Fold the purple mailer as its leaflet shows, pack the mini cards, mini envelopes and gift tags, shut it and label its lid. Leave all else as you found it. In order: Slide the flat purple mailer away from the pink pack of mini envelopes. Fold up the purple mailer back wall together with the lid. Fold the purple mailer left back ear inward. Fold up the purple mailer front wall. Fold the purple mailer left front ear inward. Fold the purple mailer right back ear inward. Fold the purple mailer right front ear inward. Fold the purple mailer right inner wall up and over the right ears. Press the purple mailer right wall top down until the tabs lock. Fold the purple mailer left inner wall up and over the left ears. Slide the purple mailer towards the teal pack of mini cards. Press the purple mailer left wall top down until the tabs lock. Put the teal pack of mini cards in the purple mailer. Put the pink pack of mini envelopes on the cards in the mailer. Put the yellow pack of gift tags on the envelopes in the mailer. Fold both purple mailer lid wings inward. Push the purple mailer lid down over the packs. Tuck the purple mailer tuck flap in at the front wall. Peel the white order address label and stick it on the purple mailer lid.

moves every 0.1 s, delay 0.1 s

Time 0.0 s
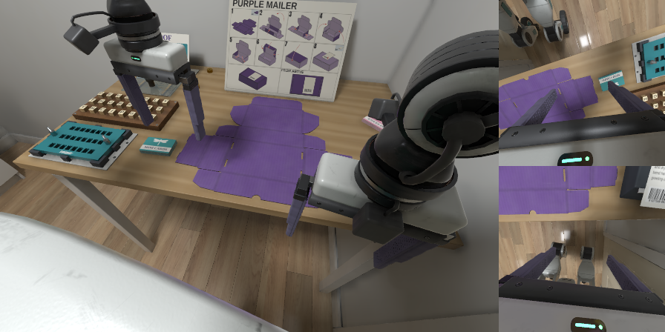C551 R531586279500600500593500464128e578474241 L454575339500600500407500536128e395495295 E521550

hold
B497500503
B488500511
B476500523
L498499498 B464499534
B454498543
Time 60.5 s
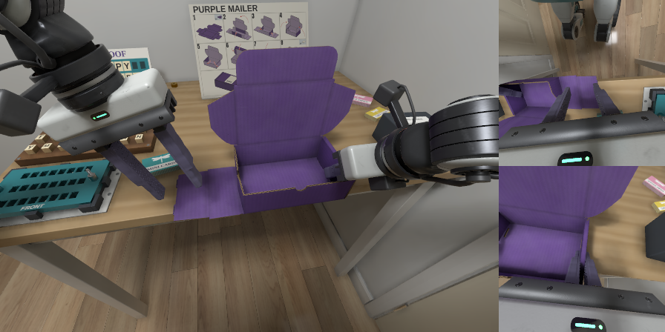C545 R544583330489580559598500518009e616507260 L465568304526596506405527482058e378516274 E504544

R504502500 L465528490499500500500
R503502500500499500500 L478531494
L490532497
R502502500 L499533499
L502529501
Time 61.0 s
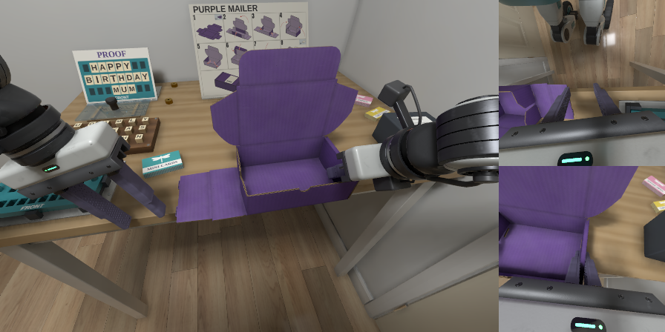C545 R545583329489580559598500519009e617508259 L450583299527596505406528482058e366528259 E504544

L502521501
L501512501
L501505500
hold
hold
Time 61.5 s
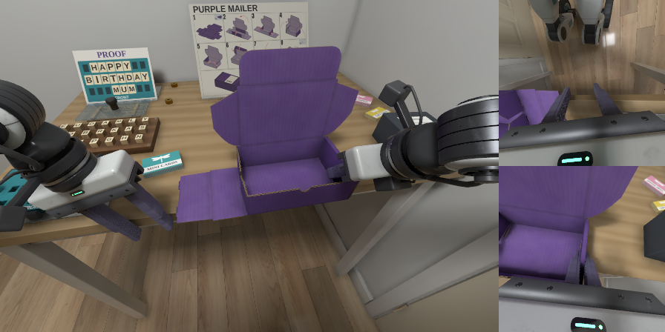C545 R545583329489580559598500519009e617508259 L450593299527596505405527482058e366531260 E504544

hold
hold
hold
L500499500
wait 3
L504501500
L507500501
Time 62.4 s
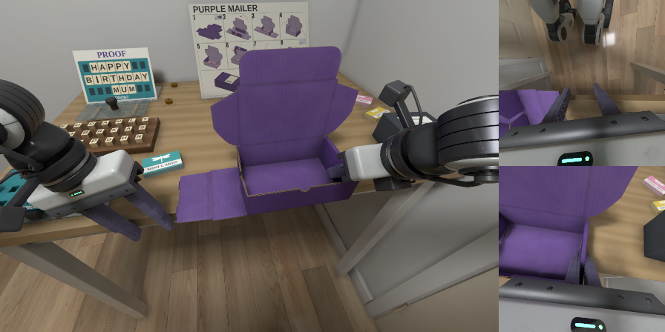C545 R545583329489580559598500519009e617508259 L450593299527596505405527482058e366531260 E504544

L510494502500500499500
L511485502501499498500e502492504
L511474503501500497500e503488503
L514467506501500495500
L518467511501500495500
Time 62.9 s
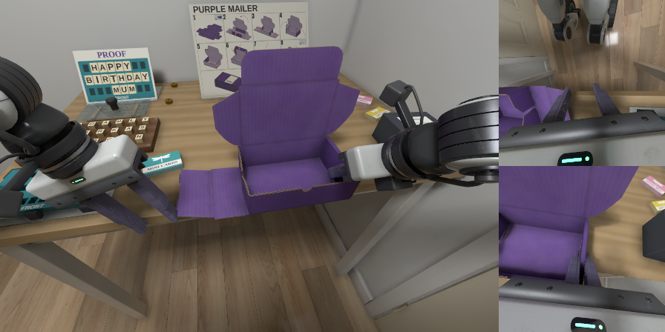C545 R546583330489580560598500518009e618508258 L455585300530595506406530482056e368528263 E504544

L520470516501500496500
L522474520501500496500
L524477522501500495500
L527480521501500495500
L530483518501500495500e518488519
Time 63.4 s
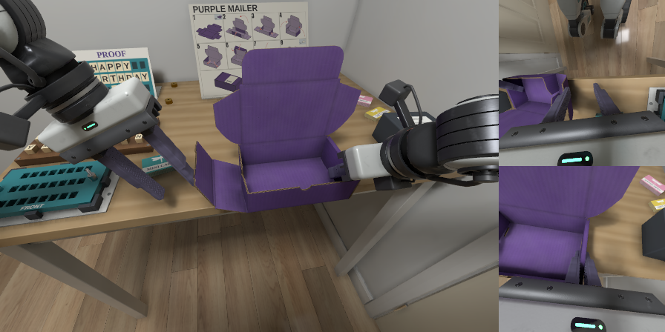C545 R546583330490580560599500517009e617507259 L467570309537592507409538483058e374521271 E504544

L534489515501500494500e516491517
L535495512502499492500e515496515
L535503509502499491500
L537511507502500492500
L533516506501500495500
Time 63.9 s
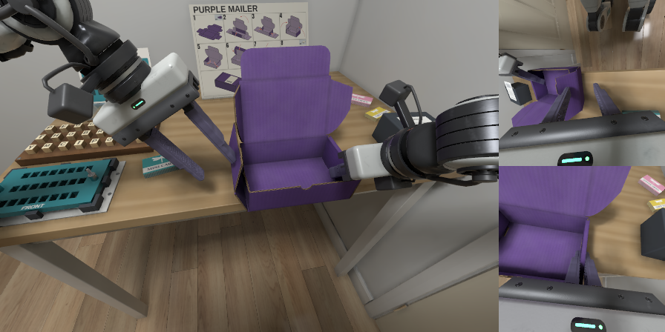C545 R546583330491580560599499516009e617508259 L484565316549586509415550484058e382518280 E504544

L528515506501499497500
L523513505502498500500
L518509505504497503500
L512506504506496510500e525479512
L507507503507495516496e534469512
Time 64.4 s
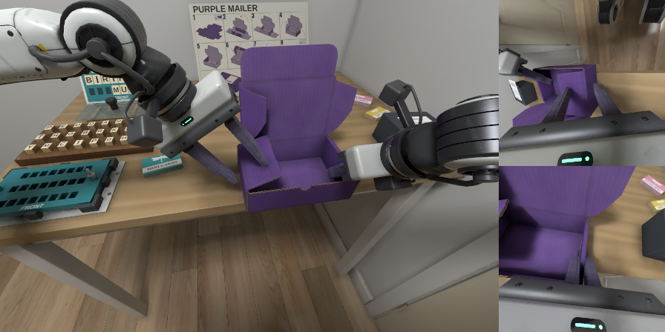C545 R546583330490580559598499518009e617507259 L497570318550585515416552484058e390519287 E504544

L502509502509494520500
L499511502511494521494
L498512502512495521500
L498513502513496521496
L498513502514497519500
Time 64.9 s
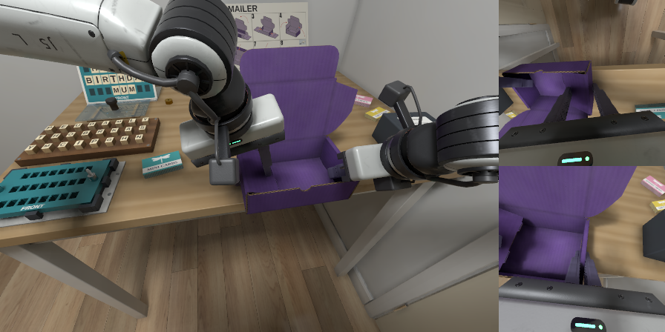C545 R545584330489580559598500518009e617508259 L498576319514592536404521482048e412503293 E504544

L497514502514498517495
L496514501512499513500
L496512501511500509490
L494509500508500506500
L495507499504500502489
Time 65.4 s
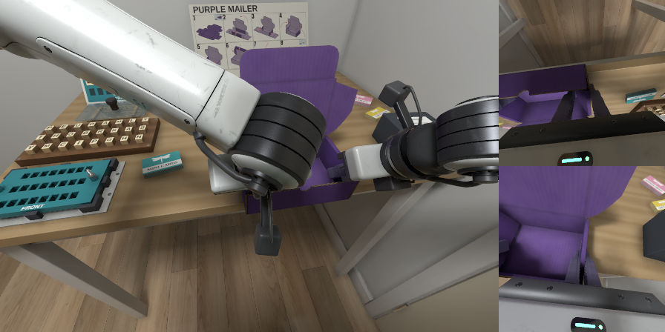C545 R545584330489580559598500518009e617508259 L496582320490581557402501482034e435496293 E504544

L494504499502500501500
L494503499500499501490
L493503499499499501490
L493503499499499501490
L494504499499499502490
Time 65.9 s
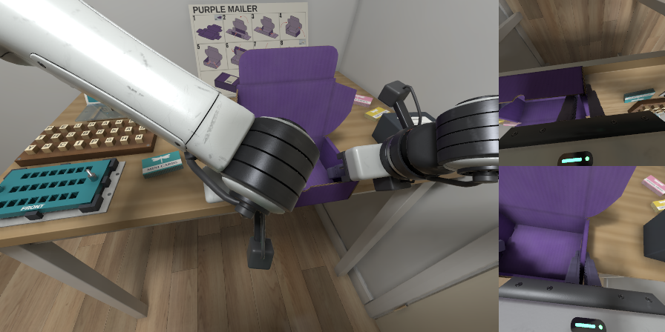C545 R545584329489580559598500518009e617508259 L495582320491579561402503482021e435495293 E504544

L495504500498499503490
L496504500498500502491
hold
L498503500499499502496
hold
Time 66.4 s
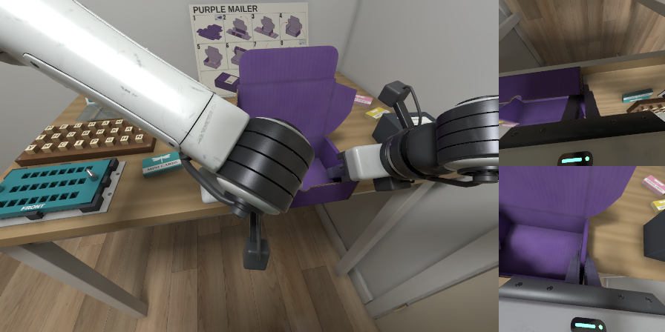C545 R545584330489580559598500518009e617508259 L493583319490579560402502482010e434495293 E504544

hold
hold
B501500501
B510500510
B525501525
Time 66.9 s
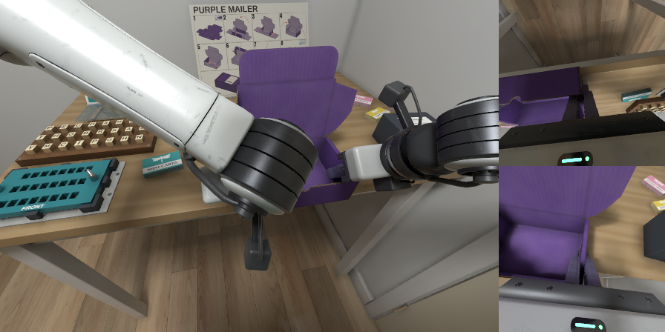C545 R545584329489580559598500518009e617508258 L493583319489579560402500482009e435495293 E504544

R499502503 B539501539
L498503503 B546502545
B543501542
B532501531
B514500514
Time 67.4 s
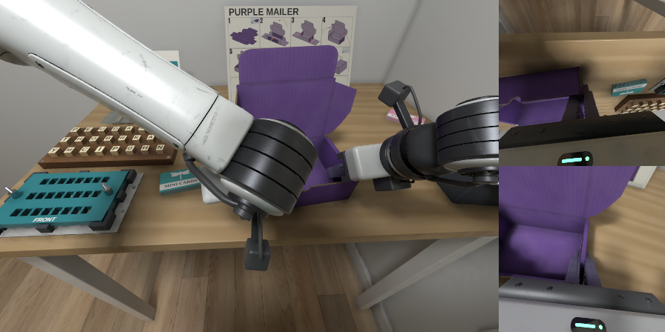C545 R545584329489580559598500518009e618508255 L493583319489579560402500481009e436495291 E504544

L500502499
R501502498
hold
L500502501
hold
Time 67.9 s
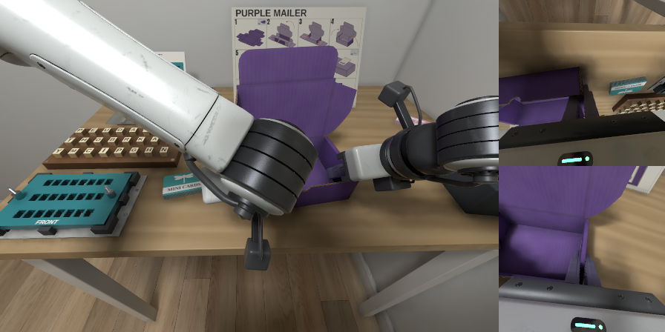C545 R545584330489580559598500518009e617508259 L493583319489579560402500481009e435495293 E504544

hold
R501500503500502500500 L501500507500502500500
R502500507500505500500 L501500516500505500500
R503500512500507500500 L501500526500507500500
R503500514500509500500 L502500531500509500500
R503500512500508500500 L502500528500508500500
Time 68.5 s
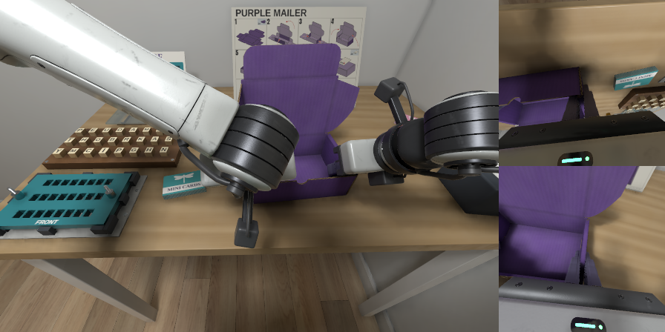C545 R546584333494580560600500510009e615507261 L494583327494579561400500490009e431497294 E504544

R502500509500506500531 L502500519500505500500
L501500510500502500500
R501500501
hold
L500500499500500500500
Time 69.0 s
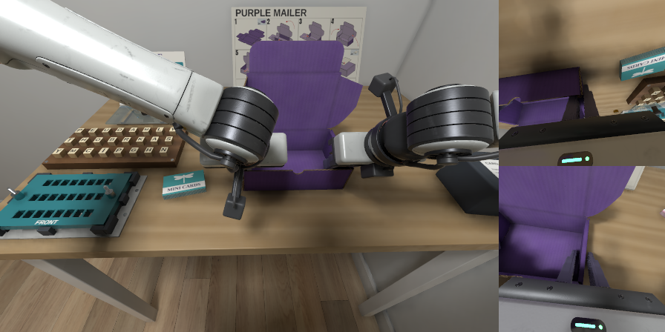C545 R547584336498580560600500502038e612506265 L494583335498579561400500497009e426499294 E504544

hold
R500499500 L500500500
R500491499496500500500
R500480497492500500500
R500469496487500499500
R500464496484500499500
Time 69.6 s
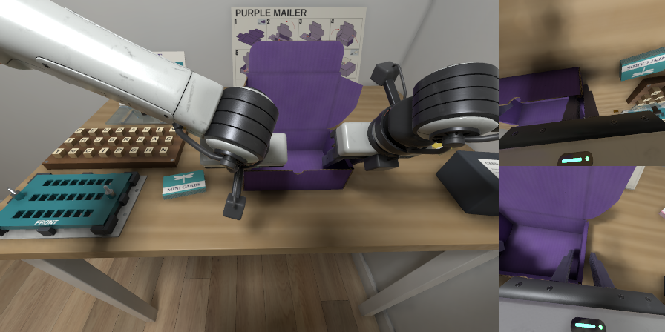C545 R547579336498583556600500503040e612504263 L494583334499579561400500497009e426499294 E504544

R499467497484500500500
R498475498486500500500
R490485500486500500500e479490514
R479493502485500501460e471492522
R466498504484500503500e464499530
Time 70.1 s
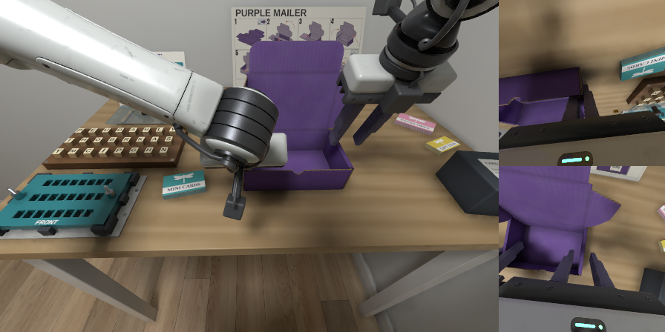C545 R545564334499595530600500503040e604497266 L494583334498579561400500497009e426499295 E504544

R455501506483499506500e459505534
R449502507486499506500
R448502506491500504500
R450503505496500501500
R451503504499500499500
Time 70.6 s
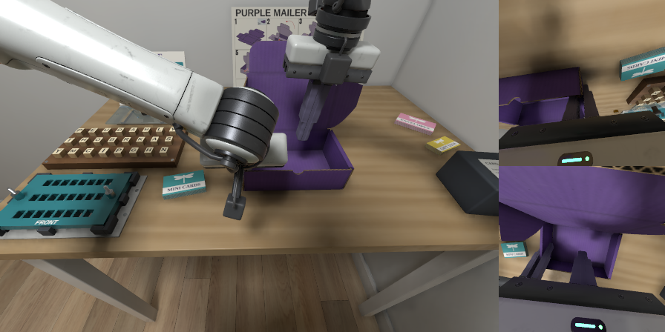C545 R521564337491600503600509503000e581499283 L494583334499579561400500497009e426499294 E504544

R451503503500500498500e452501511
R454504503500500498500e453502508
R467509503
R480513502500500500500
R492515501 L501501500
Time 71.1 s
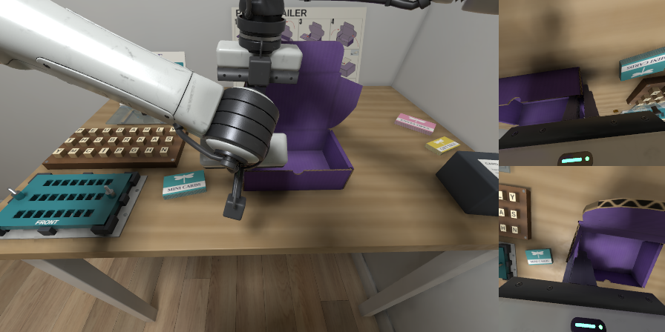C545 R497567338495600501600505503000e558501289 L494583334498579561400500497009e427499295 E504544

R497515500 L500502500
R500512500
R500514500 L500502500
R500515500
L500502500
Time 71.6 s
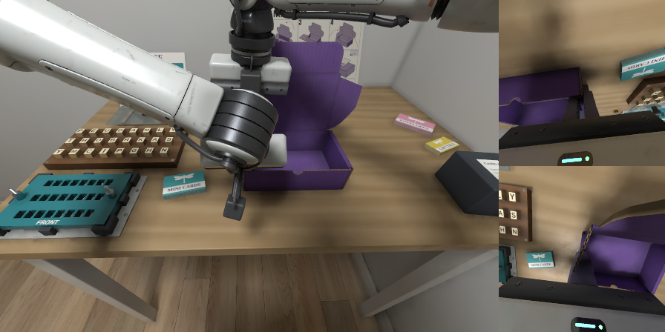C545 R495571339494600502600506503000e557503290 L494583335499579561400500497009e426499295 E504544

L500502500
hold
hold
hold
hold
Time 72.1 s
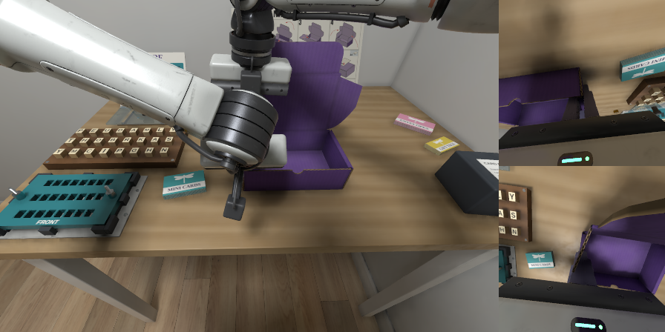C545 R495571339494600502600506503000e557503290 L494583335499579561400500497009e426500295 E504544

L500502500500500500531
hold
hold
hold
hold
